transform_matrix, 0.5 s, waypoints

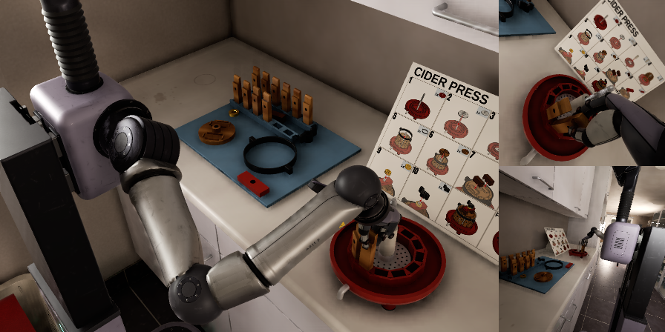R 329 -471 126, -13 5 -99, 99 0 -13, 10, tips 13 28 104, 20 50 105, 6 51 105, -8 37 46. Base. Camera -236 -894 868, 46 63 -63, 78 -63 -7
matrix: 0.011 0.991 -0.132 0.329 0.999 -0.005 0.047 -0.471 0.046 -0.132 -0.990 0.126; gripper: 0.010; thumb: 0.013 0.028 0.104; index: 0.020 0.050 0.105; middle: 0.006 0.051 0.105; ring: -0.008 0.037 0.046
base: 0.000 0.000 0.000

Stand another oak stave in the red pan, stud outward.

matrix: 0.010 0.992 -0.129 0.329 1.000 -0.008 0.018 -0.468 0.017 -0.129 -0.991 0.115; gripper: 0.000; thumb: 0.014 0.038 0.101; index: 0.019 0.045 0.103; middle: 0.005 0.046 0.103; ring: -0.008 0.036 0.046
